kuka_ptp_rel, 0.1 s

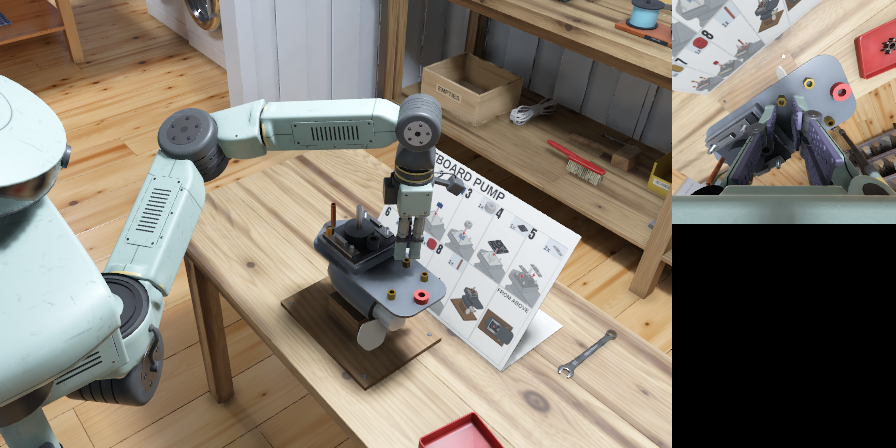R joints -45 113 82 89 67 98 -12, 748 -30 254, -1 0 -100, -57 -82 1, 20. Torso joints 618. Base. Camera 112 -639 1008, 48 61 -63, 79 -61 0

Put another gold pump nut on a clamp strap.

PTP_REL {A1 0.19, A2 -0.06, A3 0.35, A4 -0.22, A5 0.18, A6 -0.23, A7 -0.95}
